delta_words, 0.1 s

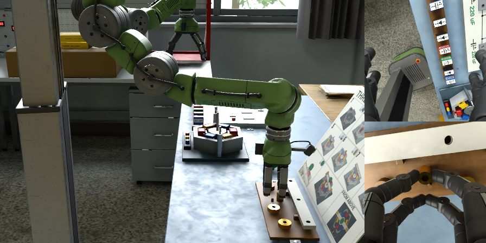R 234 541 1007, 0 100 1, -14 0 -99, 11, tips 19 -13 146, 18 14 146, -18 5 143, -18 -5 143. L 18 333 1772, 0 100 0, 95 0 -32, 126, tips 18 74 147, 18 -74 147, -18 -74 147, -18 74 147. Base. Camera 574, 0 33 94, 100 0 0

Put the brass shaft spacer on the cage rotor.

R up 1 close 11t500518492i500475488m500485492r500516492 L right 0 B500500500
